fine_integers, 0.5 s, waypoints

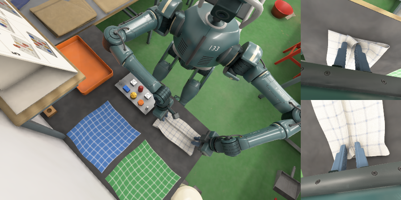R 415 56 17, 4 34 -94, 100 -10 0, 18. L 431 257 18, -2 -34 -94, 100 -8 1, 18. Base. Camera 700 -1 800, -38 -7 -92, -53 83 16
41506,5601,1712,-21330,-19388,-3852,1843,43060,25667,1796,21134,19516,-3598,1804,0,0,0

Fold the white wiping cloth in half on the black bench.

40733,5736,1600,-21274,-19487,-3789,2837,42386,25746,1681,21137,19544,-3590,2802,5,42,-1
